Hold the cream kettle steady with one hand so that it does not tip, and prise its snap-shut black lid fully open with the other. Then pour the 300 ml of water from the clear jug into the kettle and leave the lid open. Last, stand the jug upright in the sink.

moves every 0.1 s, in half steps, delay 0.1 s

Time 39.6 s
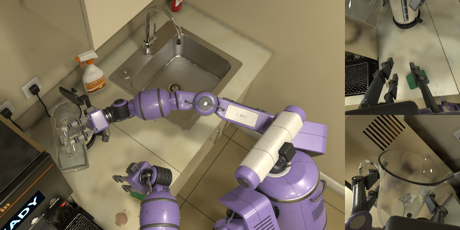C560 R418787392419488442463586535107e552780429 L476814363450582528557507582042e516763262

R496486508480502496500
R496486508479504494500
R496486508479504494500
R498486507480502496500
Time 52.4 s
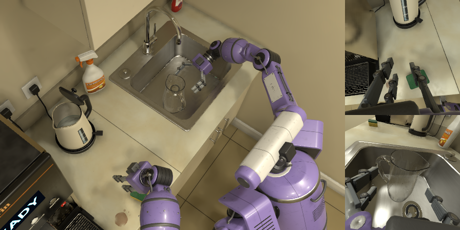C560 R541857509432545442435502576128e624783488 L476814363450582527557508582042e516763262

R520412517485508494500
R517408514482506494500
R517408514482506494500e520464496
R516412515483508496500e519466497
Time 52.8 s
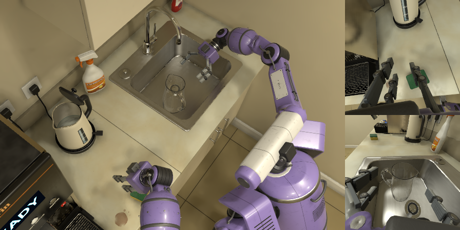C560 R546839513431542441440513579128e630774488 L476814363449582527557508582042e516763262

R513426512485506497500e513472494
R511446509489504499500e507482496
R504470505e507490496
Re501500502
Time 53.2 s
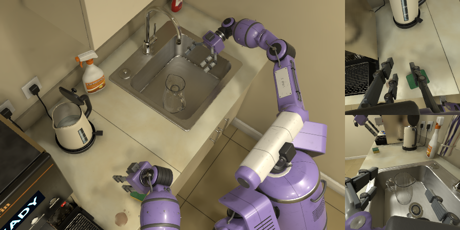C560 R549822516430538440444523580128e634768487 L476814363449582527557508582042e516763262

hold
hold
R500502500499500498500
hold
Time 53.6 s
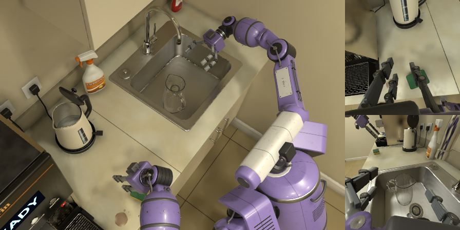C560 R549821516430537440444524580128e634768487 L476814363449582527557508582042e516763262

R500500500500500500500
hold
hold
hold
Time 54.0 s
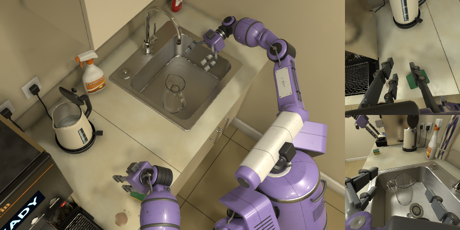C560 R549821516430537439444524579128e634768487 L476814363450582527557508582042e516763262

hold
hold
hold
hold
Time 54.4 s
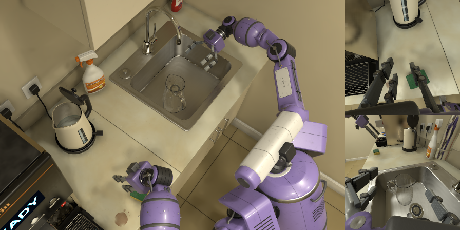C560 R549821516430537439444524580128e634768487 L476814363450582527557508582042e516763262

hold
hold
hold
hold
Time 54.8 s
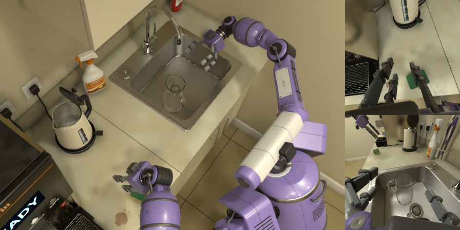C560 R549821516430537439444524580128e634768487 L476814363449582527557508582042e516763262

done
